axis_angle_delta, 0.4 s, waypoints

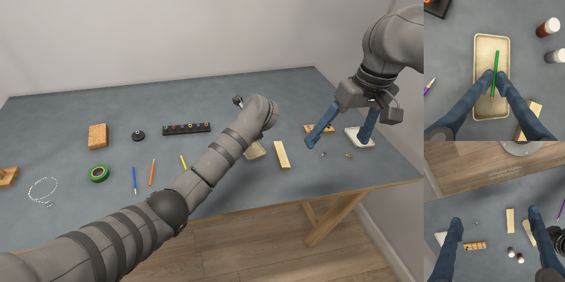R 506 -258 1023, 0 0 -100, -21 98 0, 124. L 672 -58 834, 48 3 -88, 39 -90 18, 5. Camera 99 9 1426, 67 7 -73, 11 -99 0

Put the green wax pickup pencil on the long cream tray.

right position: 0.0 0.0 0.0
left position: 0.0 0.0 -0.8; rotation: -0.85 -0.12 -0.52 0.2; gripper: 0.0
